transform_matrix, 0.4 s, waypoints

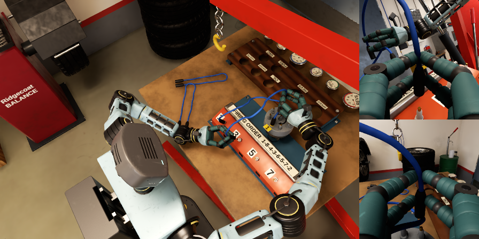R 668 30 276, 25 97 -2, 97 -25 -1, 3, tips 18 -8 132, 19 11 132, -19 14 130, -19 -10 130. L 425 64 170, 60 -72 35, -62 -69 -36, 0, tips 18 6 131, 19 -6 130, -19 -12 130, -19 12 131. Base. Camera 81 -326 1215, 19 48 -86, 83 -55 -12
right matrix: 0.010 0.967 0.253 0.668 0.015 -0.254 0.967 0.030 1.000 -0.006 -0.017 0.276; gripper: 0.003; thumb: 0.018 -0.008 0.132; index: 0.019 0.011 0.132; middle: -0.019 0.014 0.130; ring: -0.019 -0.010 0.130
left matrix: -0.503 -0.623 0.599 0.425 0.002 -0.694 -0.720 0.064 0.864 -0.361 0.351 0.170; gripper: 0.000; thumb: 0.018 0.006 0.131; index: 0.019 -0.006 0.130; middle: -0.019 -0.012 0.130; ring: -0.019 0.012 0.131
base: 0.000 0.000 0.000

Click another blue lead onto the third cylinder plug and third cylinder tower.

right matrix: 0.002 0.964 0.267 0.670 0.012 -0.267 0.964 0.030 1.000 0.001 -0.012 0.269; gripper: 0.000; thumb: 0.018 0.029 0.103; index: 0.019 -0.037 0.086; middle: -0.019 -0.032 0.091; ring: -0.019 0.033 0.090
left matrix: -0.510 -0.613 0.603 0.426 0.006 -0.704 -0.711 0.065 0.860 -0.359 0.362 0.162; thumb: 0.018 -0.028 0.104; index: 0.019 0.037 0.088; middle: -0.019 0.033 0.091; ring: -0.019 -0.033 0.090
